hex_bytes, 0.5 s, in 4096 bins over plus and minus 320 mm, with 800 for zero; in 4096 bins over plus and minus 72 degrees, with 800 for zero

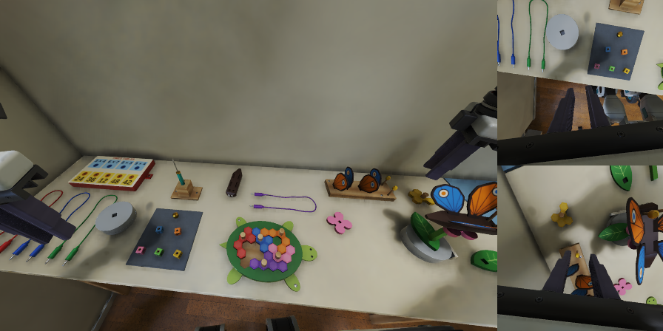R 511 330 321, -1 100 0, -53 -1 -85, 36. L -350 296 129, 0 100 0, 98 0 21, 23. Base. Camera 495, 0 70 72, 100 0 0

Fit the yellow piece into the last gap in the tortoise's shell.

9A66B99EF8037FF6D3B7A800800800800800800D2E800800800
